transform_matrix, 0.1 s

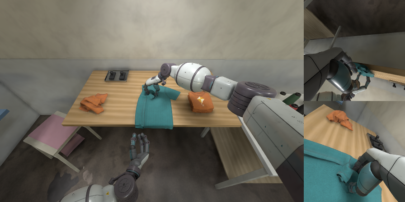R 855 -4 25, -2 -5 -100, 38 92 -5, 43, tips 22 32 152, 30 92 154, 6 99 155. L 482 80 45, 96 17 21, -27 62 73, 24, tips 21 -36 153, 30 -80 154, 6 -81 154. Base. Head 0 48. Camera 189 0 672, 67 0 -74, 0 -100 0
right matrix: -0.925 0.379 -0.020 0.855 0.379 0.924 -0.047 -0.004 0.000 -0.051 -0.999 0.025; gripper: 0.043; thumb: 0.022 0.032 0.152; index: 0.030 0.092 0.154; middle: 0.006 0.099 0.155
left matrix: 0.002 -0.269 0.963 0.482 0.763 0.623 0.173 0.080 -0.646 0.735 0.207 0.045; gripper: 0.024; thumb: 0.021 -0.036 0.153; index: 0.030 -0.080 0.154; middle: 0.006 -0.081 0.154
base: 0.000 0.000 0.000
head: 0.000 0.837

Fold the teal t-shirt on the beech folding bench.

right matrix: -0.925 0.379 -0.023 0.854 0.380 0.924 -0.051 -0.007 0.002 -0.056 -0.998 0.023; gripper: 0.045; thumb: 0.022 0.030 0.153; index: 0.030 0.093 0.154; middle: 0.006 0.098 0.155
left matrix: 0.002 -0.269 0.963 0.482 0.763 0.623 0.173 0.080 -0.646 0.735 0.206 0.045
